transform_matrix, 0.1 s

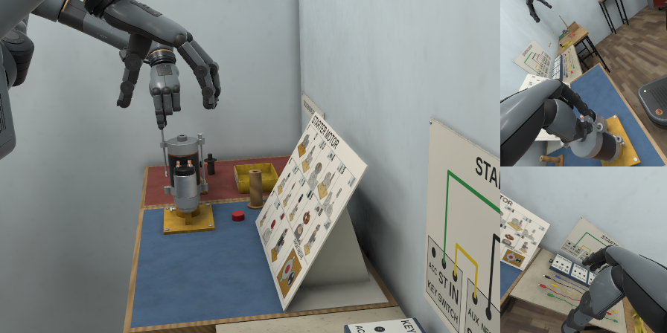R 502 -220 1285, 0 0 -100, 100 0 0, 96, tips 17 -13 122, 29 106 123, 6 107 125, -18 107 121. L 358 419 1096, 2 -4 -100, -29 96 -4, 0, tips 17 -36 123, 24 -58 125, 6 -45 64, -14 -43 56. Base. Camera 675 -1080 1461, -7 95 -31, 100 6 -5
right matrix: 0.000 1.000 0.000 0.502 1.000 0.000 0.000 -0.220 0.000 0.000 -1.000 1.285; gripper: 0.096; thumb: 0.017 -0.013 0.122; index: 0.029 0.106 0.123; middle: 0.006 0.107 0.125; ring: -0.018 0.107 0.121
left matrix: -0.956 -0.292 0.016 0.358 -0.293 0.955 -0.038 0.419 -0.005 -0.041 -0.999 1.096; gripper: 0.000; thumb: 0.017 -0.036 0.123; index: 0.024 -0.058 0.125; middle: 0.006 -0.045 0.064; ring: -0.014 -0.043 0.056
base: 0.000 0.000 0.000

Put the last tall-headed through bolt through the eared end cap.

left matrix: -0.956 -0.292 0.016 0.359 -0.293 0.955 -0.037 0.419 -0.005 -0.041 -0.999 1.092; thumb: 0.022 -0.055 0.116; index: 0.022 -0.039 0.117; ring: -0.013 -0.043 0.056
